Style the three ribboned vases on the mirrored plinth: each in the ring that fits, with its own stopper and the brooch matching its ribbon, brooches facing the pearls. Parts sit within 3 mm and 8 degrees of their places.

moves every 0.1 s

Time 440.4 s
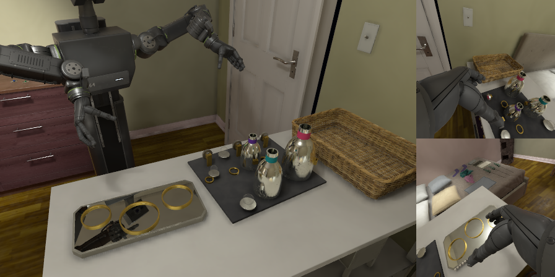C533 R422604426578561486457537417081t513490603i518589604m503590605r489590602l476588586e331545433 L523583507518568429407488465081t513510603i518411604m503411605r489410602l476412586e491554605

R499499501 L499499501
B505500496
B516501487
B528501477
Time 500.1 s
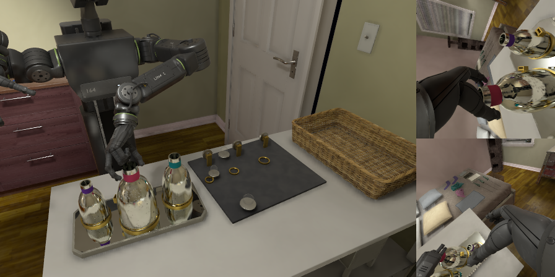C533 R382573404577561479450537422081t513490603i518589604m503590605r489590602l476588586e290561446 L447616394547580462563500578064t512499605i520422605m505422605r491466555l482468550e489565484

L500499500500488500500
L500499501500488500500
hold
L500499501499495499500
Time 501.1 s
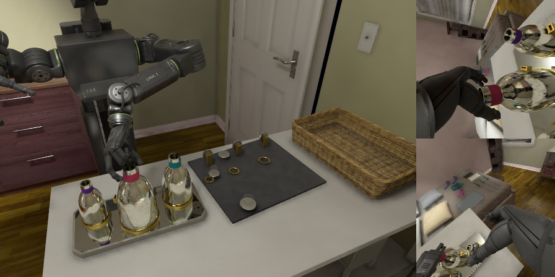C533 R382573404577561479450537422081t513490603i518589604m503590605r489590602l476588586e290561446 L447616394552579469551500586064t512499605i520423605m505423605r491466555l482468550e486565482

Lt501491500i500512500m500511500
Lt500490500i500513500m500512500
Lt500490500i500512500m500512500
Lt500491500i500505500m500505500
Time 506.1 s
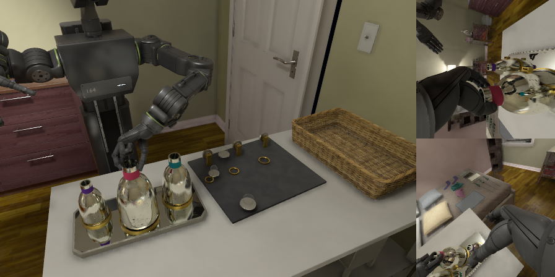C533 R382573404577561479450537422081t513490603i518589604m503590605r489590602l476588586e290562446 L448613394493580440599500489035t513486604i520439606m506438605r492464547l482465542e493580487

L500501502500499500500
L500502503500498500500
L500502503
L499501503499498500500
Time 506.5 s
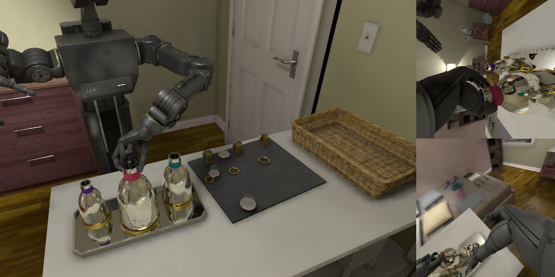C533 R382573404577561479450537422081t513490603i518589604m503590605r489590602l476588586e290562446 L448615394494580440600500490035t513486604i520439606m506438605r492464547l482465542e494581487

L499501503499498500500
L499502502
L499502502
hold
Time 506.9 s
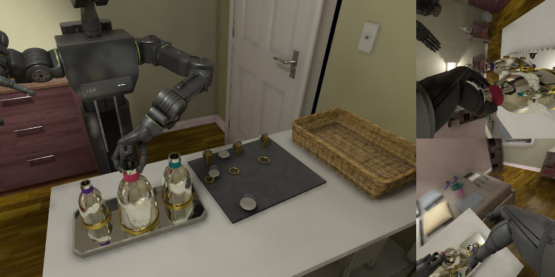C533 R382573404577561479450537422081t513490603i518589604m503590605r489590602l476588586e290562446 L448616394495579439600500492035t512486604i520440606m505439605r492464547l482465542e494581488

hold
L500501501t501485497i500507498m499508497
Lt500495499i500502499m500503499
L500501501499500500500t501500500i500499500m500499500
Lt500501500i500498500m501498500
Lt500501500i500498500m500498500
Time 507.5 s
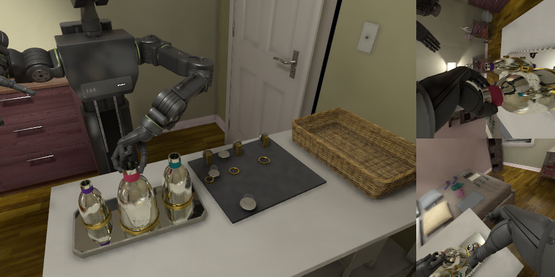C533 R382573404577561479450537422081t513490603i518589604m503590605r489590602l476588586e290562446 L448616394495579439600500492039t512489604i520438605m506437605r492464547l482465542e494582488

L501499502t500501500i500497500m500497500
L501493506501500500500t500504500i500493500m500494500r500501501l500500501
L501486512t500509500i500488500m500489500l501502502e507489506
L504478522501499500500t500512500i500486500m500486500r500502505l500501503
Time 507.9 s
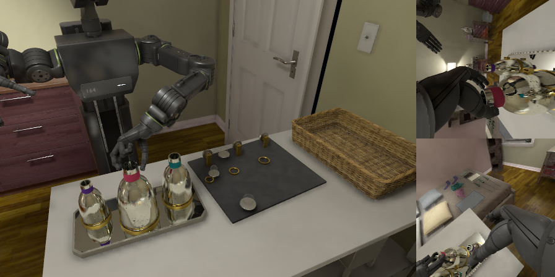C533 R382573404577561479450537422081t513490603i518589604m503590605r489590602l476588586e290562446 L448613396495579439600500492054t512495604i520428605m505428605r492465548l482466544e495581489

L509474531501497500500t500508500i500490500m500490500r500501504l501502503
L517474542501495500500l500501504
L526478551501494500500r500500502
L534487555501493500500l500500503e534491554
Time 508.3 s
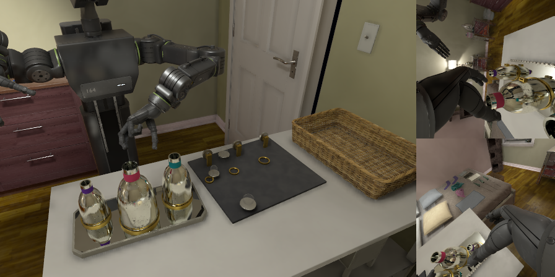C533 R382573404577561480450537421081t513490603i518589604m503590605r489590602l476588586e290562446 L454605410499580440600500498068t512501604i520421605m506421605r492466552l482467548e505575500

L540499555501493500500r500500502e531495558
L544511551501493501500
L546522547501493501500r500500502l500500501
L547530542501494501500
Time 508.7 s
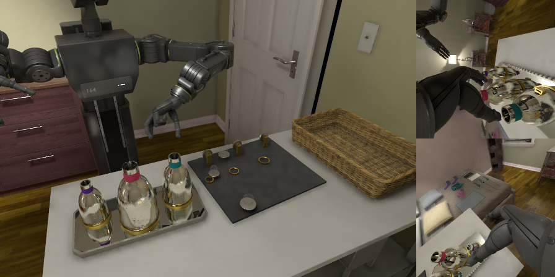C533 R382573404577561480450537421081t513490603i518589604m503590605r489590602l476588586e290562446 L469609427504580440600500507068t512501604i520421605m506421605r492466554l482467550e514575520

L547536538501494500500
L546540535501495500500r500500501e507515543
L545542532501496500500e504513538
L544544530501497500500
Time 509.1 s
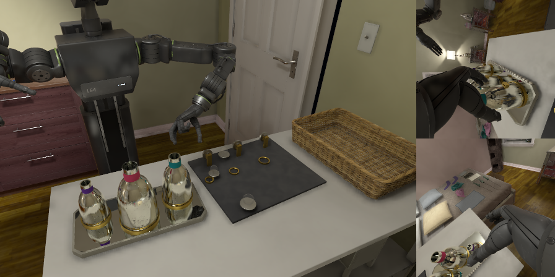C533 R382573404577561479450537421081t513490603i518589604m503590605r489590602l476588586e290561446 L485623439507580441599501512068t512501604i520421605m506421605r492466555l482467550e518581536

L544544529501497499500
L541544526
L538541523501498499500
L531535518
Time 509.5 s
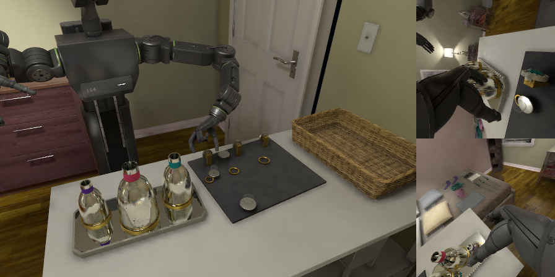C533 R382573404577561479450537421081t513490603i518589604m503590605r489590602l476588586e290561446 L499638447508581442599500514068t512501604i520421605m506421605r492466555l482467550e517586545

L524529513
L515521507500499500500
L508514502
L503507500
